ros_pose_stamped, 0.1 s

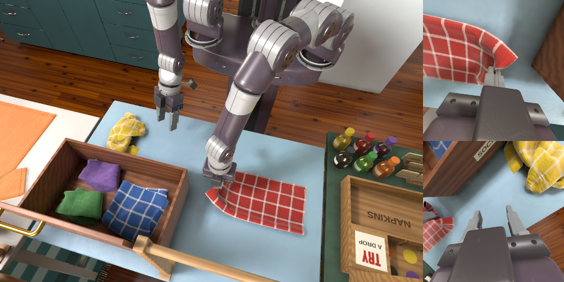R 326 -248 941, 33 -7 -94, -48 -87 -10, 56. L 462 -20 860, 1 3 -100, 0 -100 -3, 3. Base. Camera 810 39 1657, -53 -14 -84, -27 96 1
right_pose: {position: {x: 0.3255, y: -0.2483, z: 0.9414}, orientation: {x: -0.951, y: 0.256, z: -0.173, w: 0.008}}
right_gripper: {position: 0.0558}
left_pose: {position: {x: 0.4624, y: -0.0203, z: 0.8602}, orientation: {x: -1.000, y: -0.001, z: -0.005, w: 0.014}}
left_gripper: {position: 0.0030}
base: {forward: 0.0000, left: 0.0000, turn_left: 0.000}

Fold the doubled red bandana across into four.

right_pose: {position: {x: 0.3257, y: -0.2482, z: 0.9414}, orientation: {x: -0.951, y: 0.256, z: -0.173, w: 0.008}}
left_pose: {position: {x: 0.4624, y: -0.0070, z: 0.8803}, orientation: {x: -1.000, y: -0.001, z: -0.004, w: 0.004}}
left_gripper: {position: 0.0052}
